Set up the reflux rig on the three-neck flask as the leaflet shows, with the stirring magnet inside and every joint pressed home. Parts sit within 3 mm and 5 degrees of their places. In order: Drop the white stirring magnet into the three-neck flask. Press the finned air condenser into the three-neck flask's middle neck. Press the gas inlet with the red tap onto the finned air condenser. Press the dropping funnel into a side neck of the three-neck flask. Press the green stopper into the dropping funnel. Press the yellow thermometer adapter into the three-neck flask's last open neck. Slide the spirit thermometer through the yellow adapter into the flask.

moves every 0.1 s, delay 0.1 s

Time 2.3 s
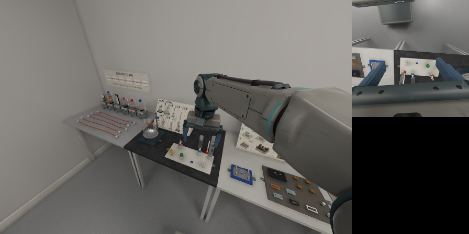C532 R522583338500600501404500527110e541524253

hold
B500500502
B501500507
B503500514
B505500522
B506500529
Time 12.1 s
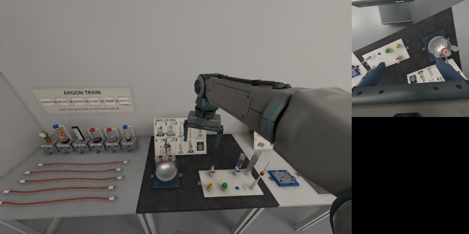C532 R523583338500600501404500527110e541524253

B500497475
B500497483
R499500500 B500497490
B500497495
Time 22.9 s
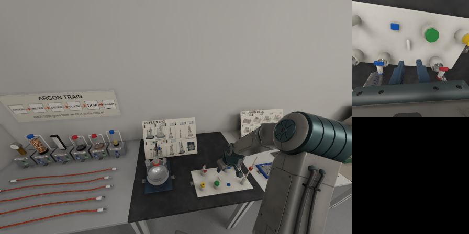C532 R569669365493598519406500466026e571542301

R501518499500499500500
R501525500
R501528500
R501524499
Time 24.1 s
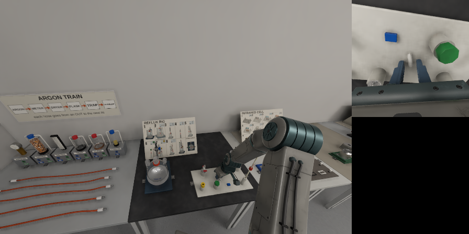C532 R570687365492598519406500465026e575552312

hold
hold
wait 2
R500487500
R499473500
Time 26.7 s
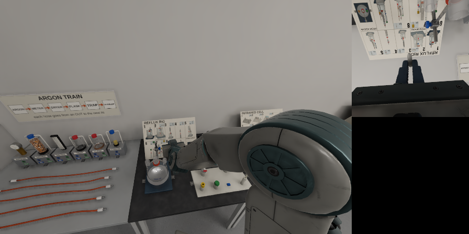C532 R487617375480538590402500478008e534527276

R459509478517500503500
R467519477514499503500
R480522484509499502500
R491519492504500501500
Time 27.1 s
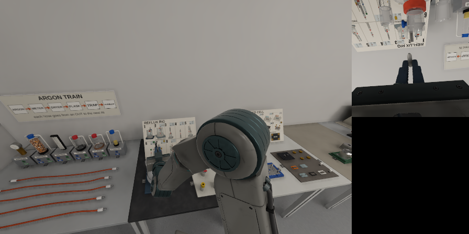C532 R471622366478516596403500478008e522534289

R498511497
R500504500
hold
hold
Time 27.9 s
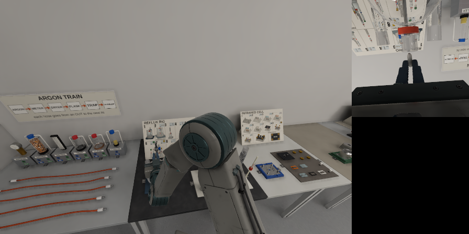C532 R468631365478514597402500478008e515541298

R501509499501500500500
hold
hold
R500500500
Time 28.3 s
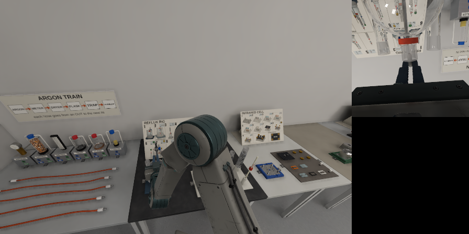C532 R468634365478513597402500478008e512544302

R500500501500500500516
hold
hold
hold
R500498500
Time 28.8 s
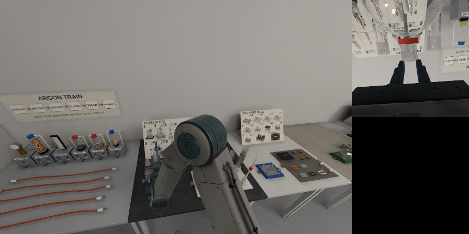C532 R468634365478513597402500478024e512544302

R501487500
R503475501499500500500
R513466503498500500500
R524463507496500499500
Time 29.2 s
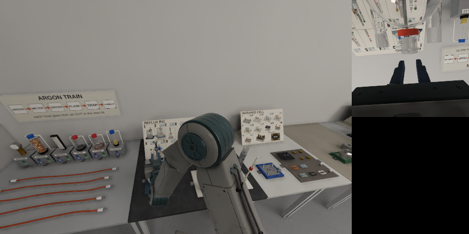C532 R469629366478514597402500478024e515540298

R535468510493500499500
R543476510489500498500
R548483511487500497500
R549487510487500497500
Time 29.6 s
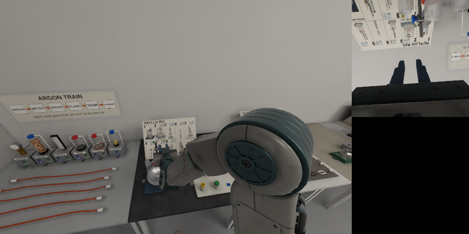C532 R483615369479524595402500478024e530529279

R550490510487500497500
R551491509486500497500
R552493508486503498500
R553494508486505498538
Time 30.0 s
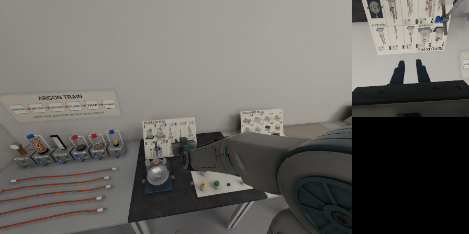C532 R505610373480543588403500478024e539524263

R553495508486508498500
R555495507486511498500
R555496506487511498500
R556497506487511499500
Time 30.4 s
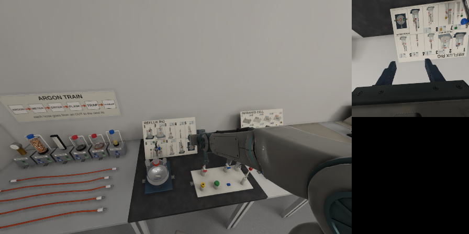C532 R531607377493563577400500491062e542524258

R556498506486512500500
R555498505486511500500
R555500505486511500500
R555501505486511501500
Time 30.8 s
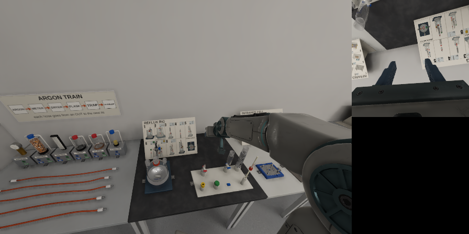C532 R552606379504576565400500506062e544524262

R554503504487512502500
R554505503487512502500e517507528
R553507503487511503500
R553510503487511504500
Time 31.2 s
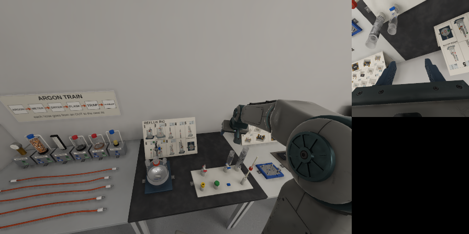C532 R576607380511588547403500523062e549526273

R550516503487511504500
R548521502488511504500
R542529501490510504500
R534536501492507503500
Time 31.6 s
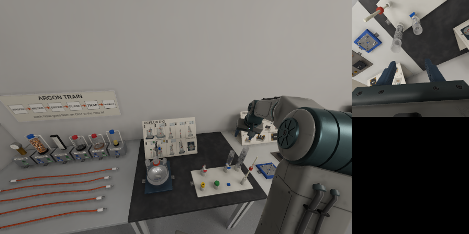C532 R598614381511596527408500539062e559532288

R521540501495504502500
R508540500
R501538499
R500536499
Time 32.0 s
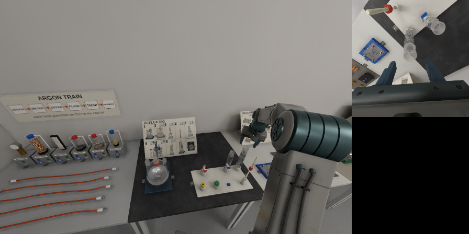C532 R608632382509598518411500546062e567540300

R500531500
R500524500
R499512500
hold
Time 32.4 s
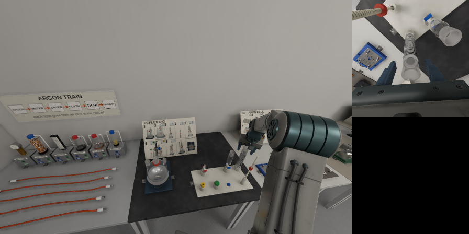C532 R608644382509598518411500546062e568543303

hold
hold
R500500499
R499500498500500500460
R499500498500500500460
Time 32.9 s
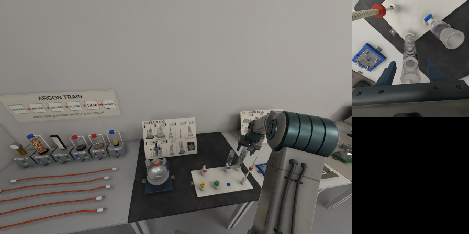C532 R608645382509598518411500546062e568543304

R499500500500500500460
R500500500500500500468
R500498500
R500487500
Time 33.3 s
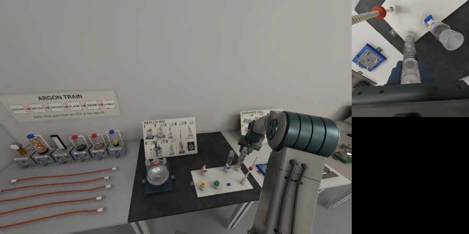C532 R608645381510598518411500546032e568543303

R500474501
R500462500
R499455498
R496452491
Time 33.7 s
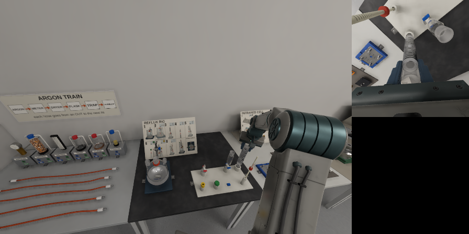C532 R608635381509598518411500546032e566540300

R491453483
R483457476
R476462473
R468466475
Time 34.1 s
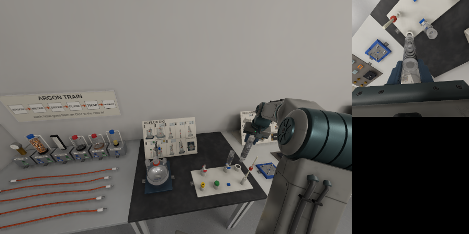C532 R604615374510598519411500546032e560533289

R462469478
R458473484
R455475489
R452477494
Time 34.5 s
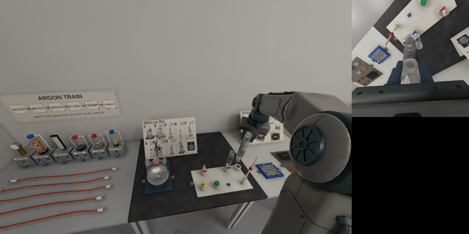C532 R585601364510598519411500546032e550526272

R451478497
R451480500
R450481502
R449482503
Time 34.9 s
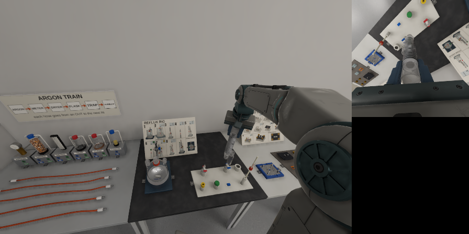C532 R567593363510598519411500546032e546525267

R449484504
R449485504
R449487504
R448488504
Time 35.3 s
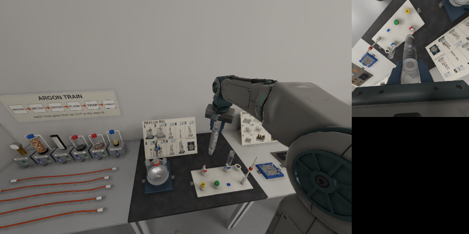C532 R545586365510598518411500546032e543525267

R448489504
R448491504
R447493503
R447494502
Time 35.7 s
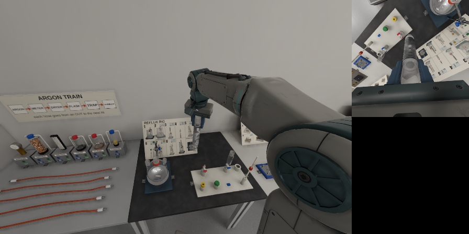C532 R522581366510598519411500546032e540526271

R447496501
R447499501
R446501499500500500500
R447505497
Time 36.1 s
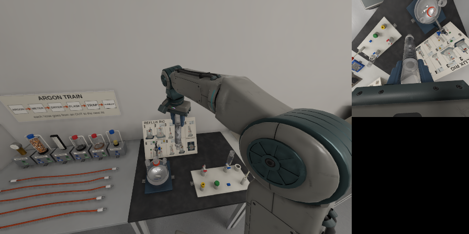C532 R496579367510598519411500546032e533529282

R449510496500499500500
R454517495
R461523495
R474524496
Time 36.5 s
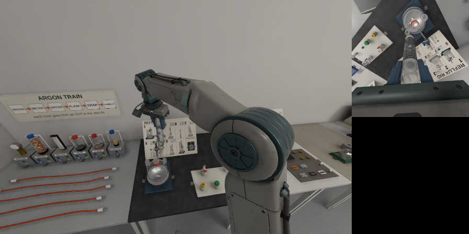C532 R474585366510598519411500546032e525533289

R488520497
R498511498
R500503499
hold
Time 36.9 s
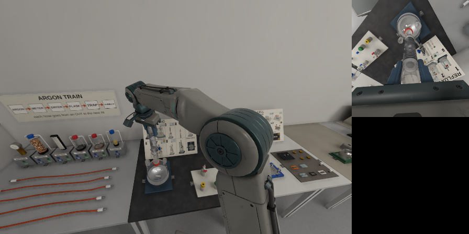C532 R469593365509598519411500546032e523534290

hold
R502502500
R503506499499500500500
R502510499
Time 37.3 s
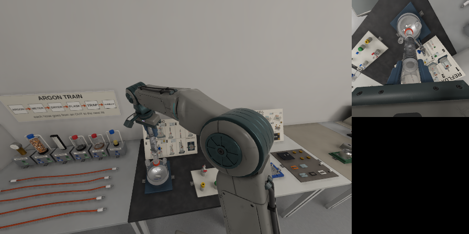C532 R470594365510598518411500546032e524534290

R501512499
R501513499
R501512500
R500513500
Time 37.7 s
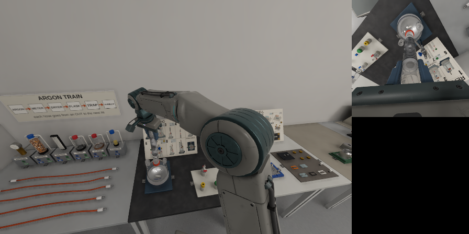C532 R470600365509598518411500546032e524534291

R500513500
R501513500
R501513500
R501516501
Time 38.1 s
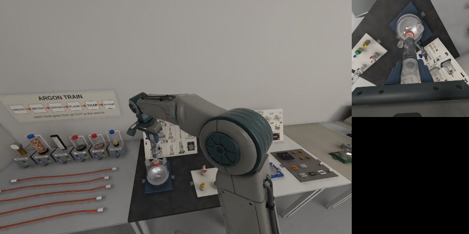C532 R470603365509598518411500546033e523534291

R500517502
R500509501
R500501501
R500499500
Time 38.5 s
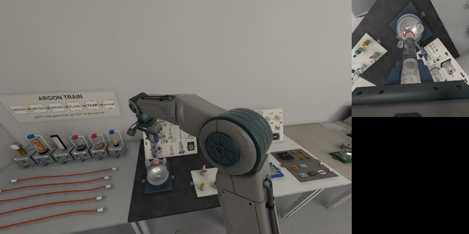C532 R470603365509598518411500546032e523534291

hold
hold
R500499500499500500517
hold
R500500500
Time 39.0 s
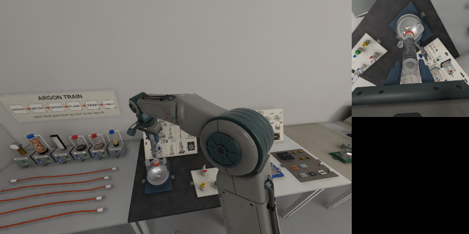C532 R470603365509598518411500546049e524534291

hold
R500493500
R500481500
R500469500
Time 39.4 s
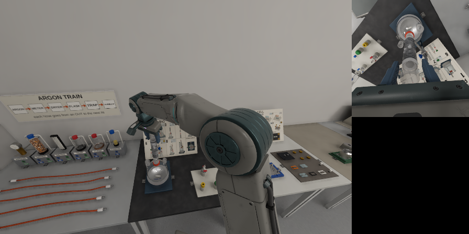C532 R470602365509598518411500546049e524534291

R500462500
R506461501
R515465501
R528475502500498500500
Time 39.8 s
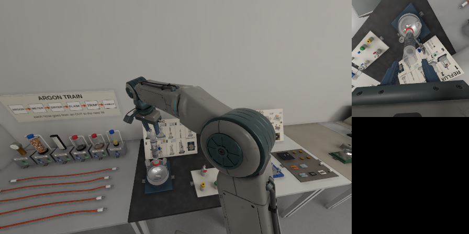C532 R472585365509598518411500546049e525533289

R541488503500496500500
R548502504501494500500
R549515504501492500500
R547524504501491499500
